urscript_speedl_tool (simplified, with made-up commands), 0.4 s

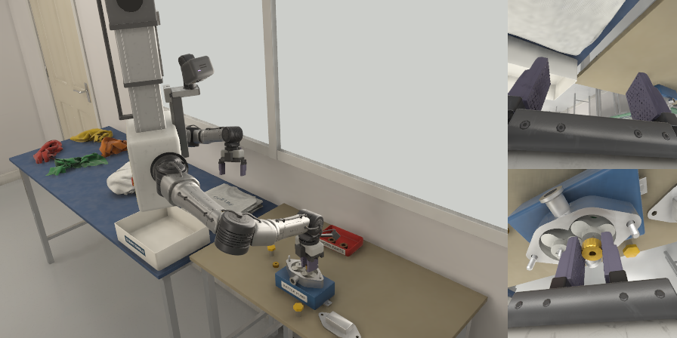R 130 1047 1339, 0 100 -1, 52 0 -86, 23. L -154 983 1947, -5 94 -34, 92 -9 -39, 94. Base. Camera 1173, -3 45 89, 100 6 0

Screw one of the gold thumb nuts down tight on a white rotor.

right: speedl(in_tool([-0.001, 0.000, 0.023, 0.00, 0.00, 0.00]), a=5)
right: rq_move(221)
left: speedl(in_tool([0.000, 0.000, 0.000, 0.00, 0.00, 0.00]), a=5)
left: rq_move(0)
set_base([0.000, 0.000, 0.000])
